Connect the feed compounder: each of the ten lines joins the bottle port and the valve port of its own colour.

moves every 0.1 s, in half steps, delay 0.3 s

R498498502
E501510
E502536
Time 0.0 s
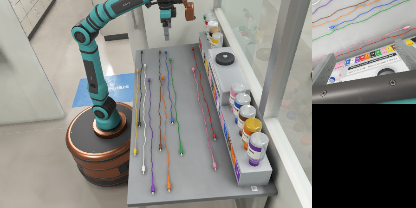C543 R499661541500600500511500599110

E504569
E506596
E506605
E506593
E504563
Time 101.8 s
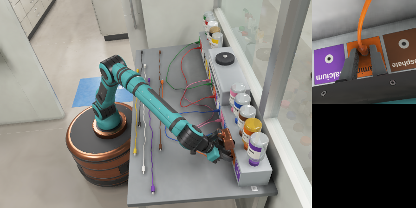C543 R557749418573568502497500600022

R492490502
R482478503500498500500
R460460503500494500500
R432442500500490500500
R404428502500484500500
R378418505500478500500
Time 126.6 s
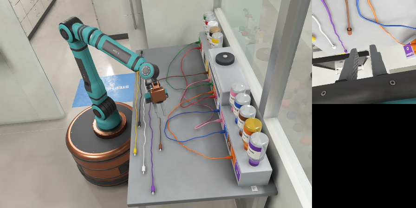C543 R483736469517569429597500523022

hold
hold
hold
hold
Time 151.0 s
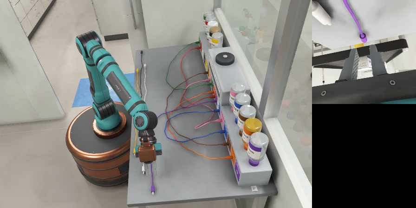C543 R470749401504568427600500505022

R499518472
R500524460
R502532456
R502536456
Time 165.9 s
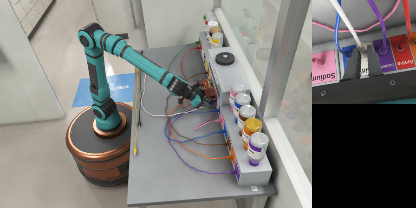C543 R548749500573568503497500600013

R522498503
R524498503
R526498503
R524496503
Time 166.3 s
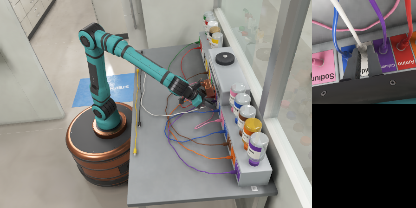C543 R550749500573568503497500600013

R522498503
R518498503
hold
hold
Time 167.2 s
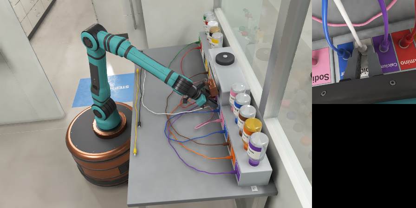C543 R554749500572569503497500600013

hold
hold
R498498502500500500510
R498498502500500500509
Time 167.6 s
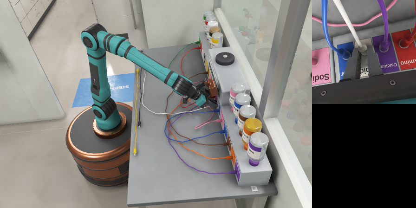C543 R554749500573568502497500600013

hold
hold
hold
hold
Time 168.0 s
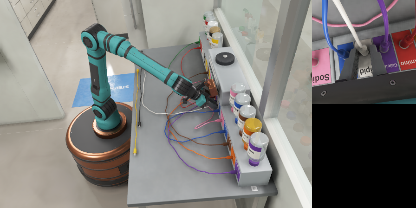C543 R554749500573568503497500600022

R492488502
R482476501500498500500
R460460501500494500500
R434442500500490500500
R404428500500484500500
R380420503500478500500
R364420521498470500500
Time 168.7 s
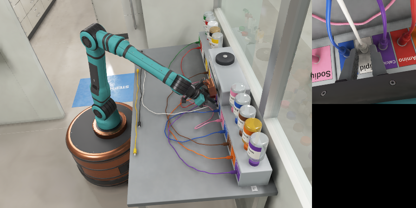C543 R551746500573568504495500600022

R358432551500462500500
R362446584500456500500
R367460610500454500500
R377474629499452502500
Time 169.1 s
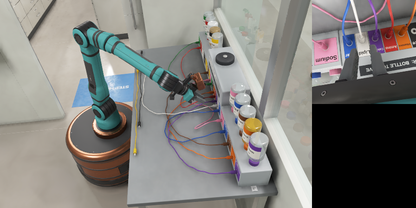C543 R532734501572568513483500598022

R381482639499450502500
R388490647501448503500
R392494652502448501500
R397498655502450501500
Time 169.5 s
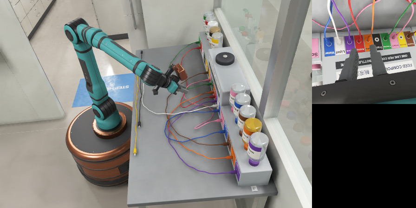C543 R512728517567568529459501591022

R399500656502450501500
R403502658502450501500
R405506659501450501500
R406510658501448501500
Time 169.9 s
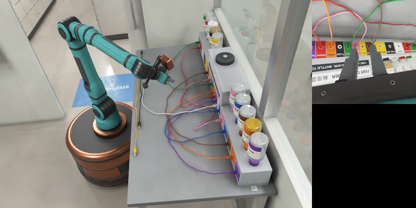C543 R497727538558568545439501579022

R406512658500448500500
R407518655500448500500
R407524655501448502500
R409532653501446502500
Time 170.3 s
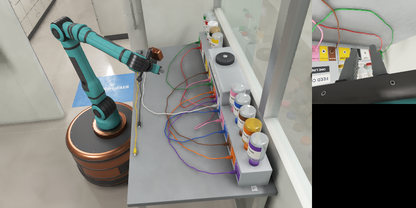C543 R480728565542568560418500557022

R412542651501446502500
R417556643500446500500
R426572629502448501500
R443578603502454502500
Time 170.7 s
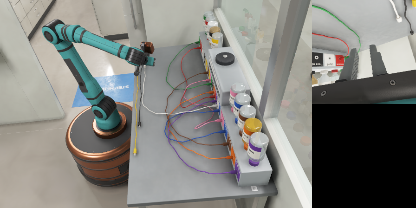C543 R468731587526569568407500536022

R462578570502462502500
R477562542500474500500
R489538520
hold
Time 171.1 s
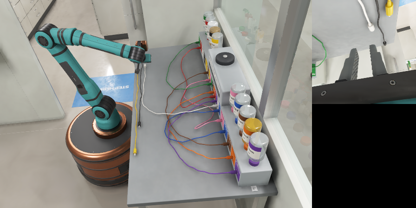C543 R456741608506568573400500508022

hold
hold
hold
hold
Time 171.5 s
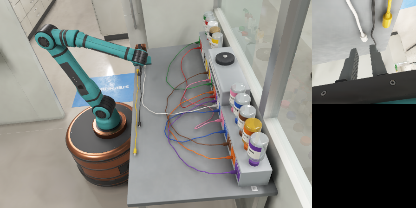C543 R454749613498568573400500497022

hold
R498500498
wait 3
R500506512
R499514526
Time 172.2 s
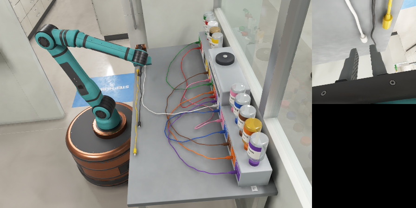C543 R453750613498568573400500497022

R497528544
R496538554
R496542550
R497540538
R497528520
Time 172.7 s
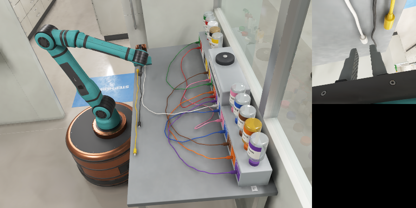C543 R454752616498569573400500497022

hold
hold
R498500502
R498498502500500500478
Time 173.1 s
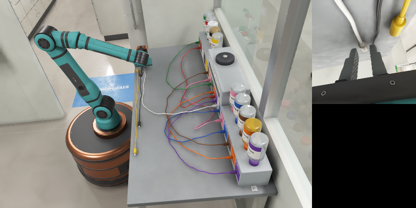C543 R453758623498569573400500497022

hold
R498498500
hold
hold
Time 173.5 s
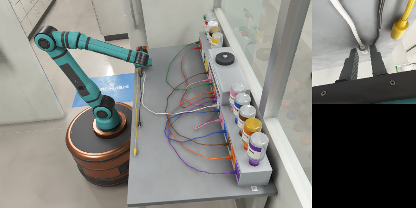C543 R453759623498568573400500497014

hold
R500484500500502500500
R504464500500504500500
R516434500500514500500
R532414503500524500500
R562410504502540498500
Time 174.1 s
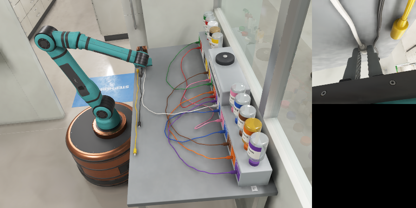C543 R453758623498568573400500497013

R588422505502552498500
R611442507502562498500
R627458507502566498500
R635472506500568498500
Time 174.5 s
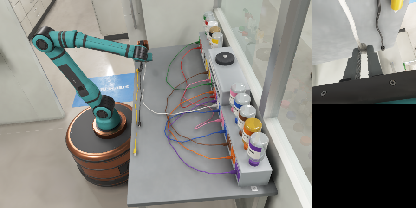C543 R460746623508569572401500512013

R640480507499568498500
R641486507501570497500
R642490507501570497500
R642492509501570497500
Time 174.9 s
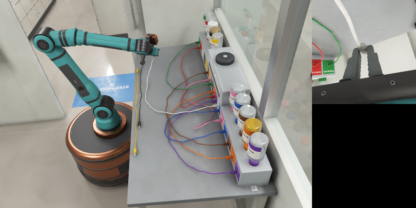C543 R477740624529569566409500541013

R643494508500568497500
R637496508500566497500
R630498508500562497500
R621500509499558497500
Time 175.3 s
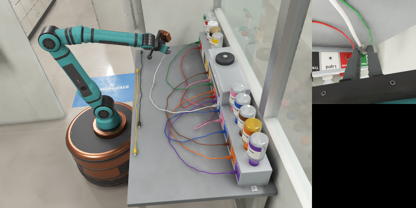C543 R499738625552569551430500572013

R614504508500556496500
R609510508502554496500
R600526507501552496500
R590542505501548498500
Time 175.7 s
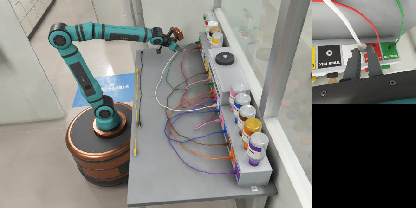C543 R520738626566569530459500591013

R571550502498536498500
R552546501500524498500
R530530501
hold
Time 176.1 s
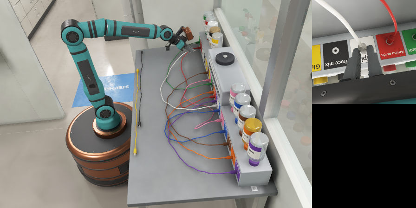C543 R537742628572569510486500599013

R504504500500502500500
R498498498
R498498498
hold
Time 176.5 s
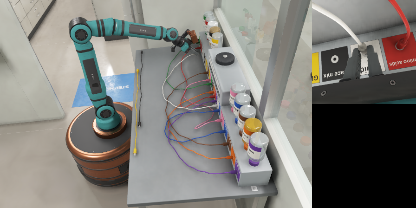C543 R544748628573568503496500600013

hold
hold
hold
R498496498
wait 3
R504496498
R510496498
R518496501
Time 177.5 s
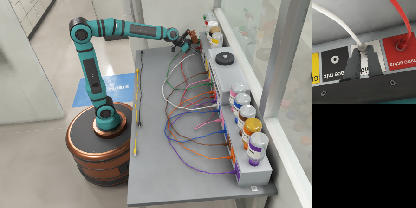C543 R544749628573568502497500600013

R522498501
R524498501
R524498499
R522496499
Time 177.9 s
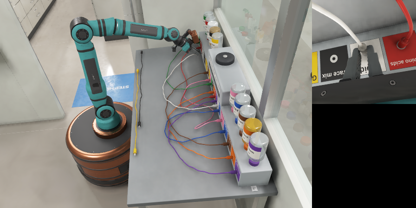C543 R546748628573568502497500600013

R522496499
hold
hold
hold
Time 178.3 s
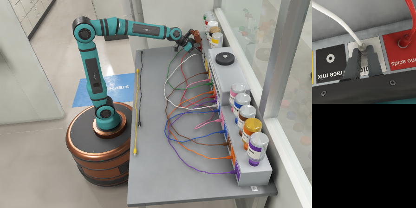C543 R549748628572569502497500600013

hold
R502496498
R498496498
R496496498
hold
R496498498
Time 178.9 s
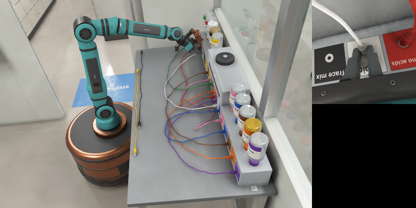C543 R550748628572569502497500600013

hold
hold
R496496498500500500510
R498496498500500500509
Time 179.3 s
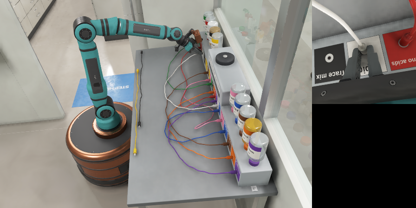C543 R550748628573569503497500600013

hold
hold
hold
hold
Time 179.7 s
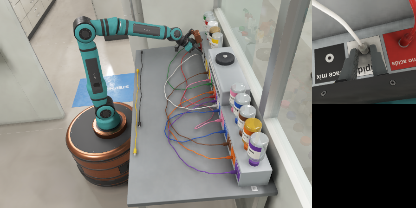C543 R550748628573568503497500600022

R496496500
R488486500
R474474497500498500500
R450454496500494500500
R424440495500488500500
R398426495500482500500
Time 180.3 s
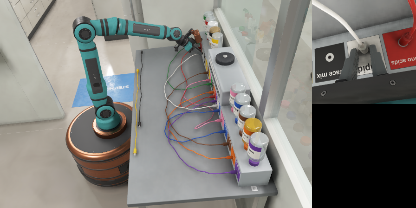C543 R549748628573568502497500600022

R378420497500476498500
R361424504500468500500
R349434512500460500500
R344448525500450500500
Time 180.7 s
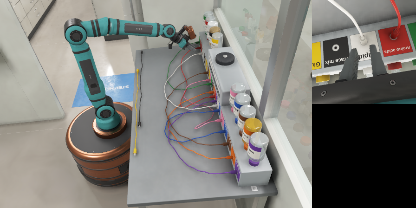C543 R535737627573568508488500599022

R341464535502442500500
R342476544502436501500
R347486549502432501500
R351494552502432501500
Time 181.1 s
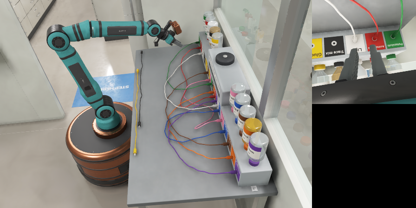C543 R514729630570568523469501595022

R355500555502432501500
R360506556502432501500
R362510557500430500500
R367518557500430500500
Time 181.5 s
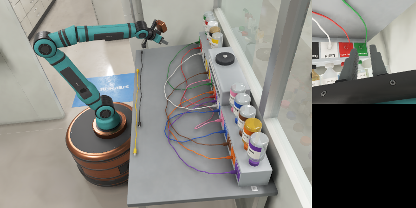C543 R490727637557568545437500578022

R372526557501430502500
R378540554501432502500
R386554554501432502500
R399572549501436502500
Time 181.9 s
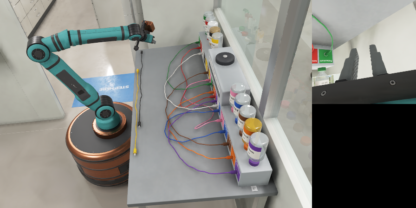C543 R468729646537568563413501550022

R417584544501442502500
R444584534500454502500
R467576524500466502500
R485552515
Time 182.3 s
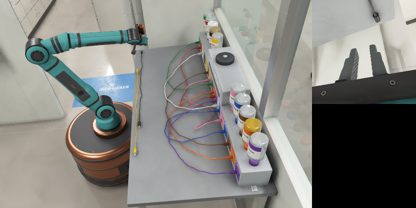C543 R449739655510568573401501513022

R492528506498490502500
hold
R498502500
hold
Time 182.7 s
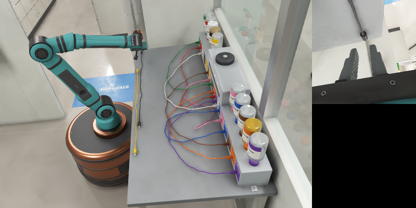C543 R446749658499568573400501499022

hold
hold
hold
R500500502
hold
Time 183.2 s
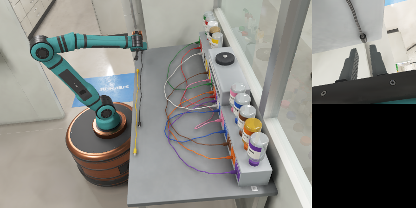C543 R445750658498569573400500498022

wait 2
R498502508
R498508518
R497518530
R497526540
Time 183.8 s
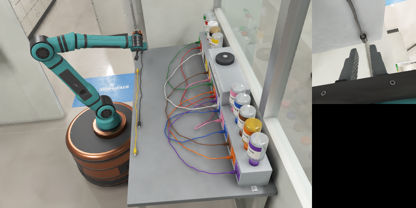C543 R446750658498569573400500498022

R497534546
R497540544
R497538536
R497530524
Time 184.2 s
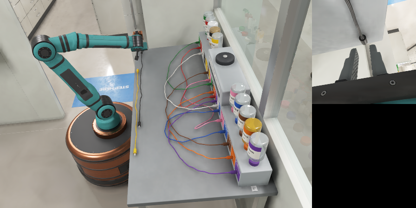C543 R445753663498569573400500498022

R498518512
hold
R498504502
hold
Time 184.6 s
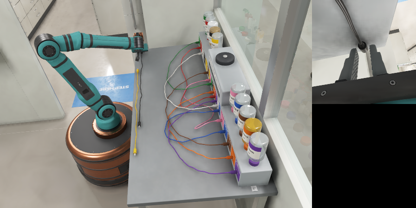C543 R445759669498569573400500498022

R498500500500498500478
R498498500
hold
hold
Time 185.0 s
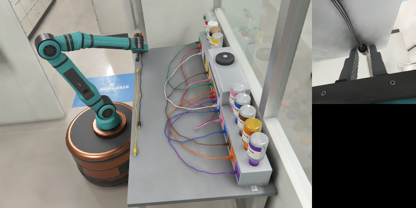C543 R445760669498569573400500498022

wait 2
R502482500500502500500
R508460498500506500500
R530430495500514500500
R556410491502526500500
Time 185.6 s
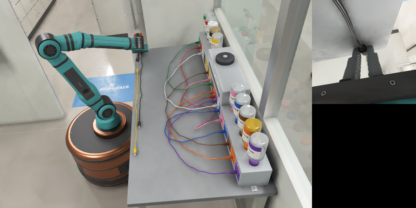C543 R445759669498569573400500497013

R596408482502540500500
R631416476500554498500
R658436468500562498500
R674456462500566498500
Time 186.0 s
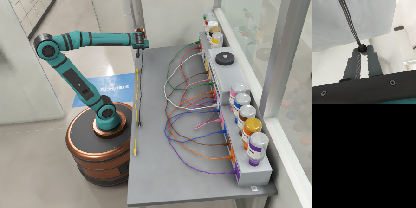C543 R453747668506568573400499509013

R680476455500568498500
R681488448499568498500
R677492435499570498500
R670494419501570497500
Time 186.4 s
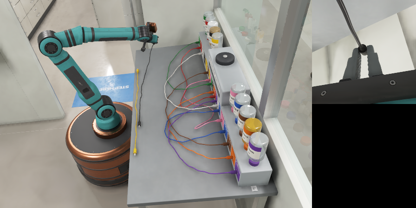C543 R479739662529569567409499541013

R658494397500570497500
R643496378500568497500
R626496360500566497500
R611498348498564499500
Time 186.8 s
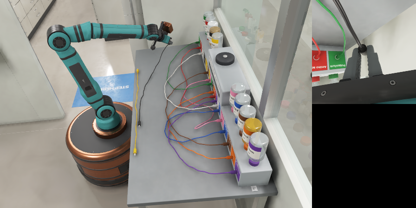C543 R503739653549569554427499568013

R603500340497564498500
R598508341497564498500
R594526369498562499500
R587544403499558497500
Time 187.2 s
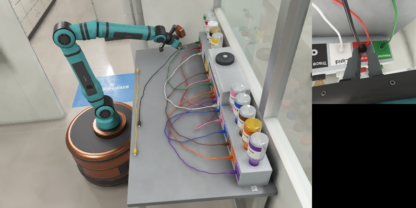C543 R524738631565568534455499589013

R573554442499546498500
R557554473498530498500
R535538490
R516522497500508500500
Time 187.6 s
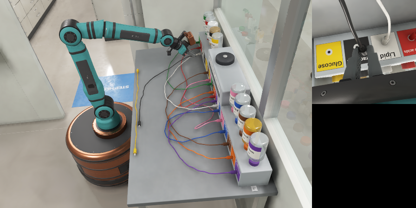C543 R539743612572569510486499599013

hold
hold
hold
hold
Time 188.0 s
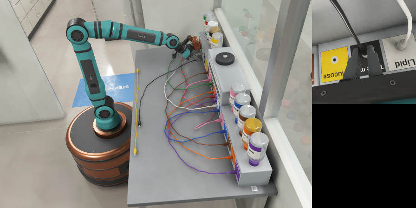C543 R545749609573568503497500600013

R506498500
R512498500
R518498499
R522498499
R524496499
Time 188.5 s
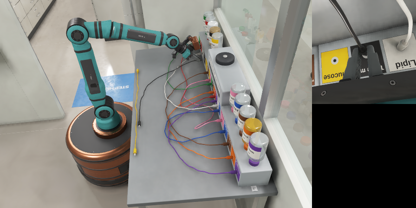C543 R545749609573568502497500600013

R526496501
R526496501
R524498501
hold
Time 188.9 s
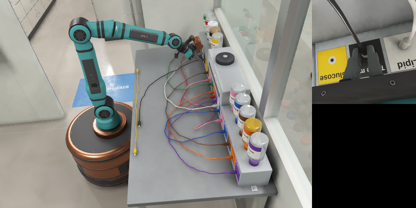C543 R549749609573569503497500600013

hold
hold
R504498500
R498498500
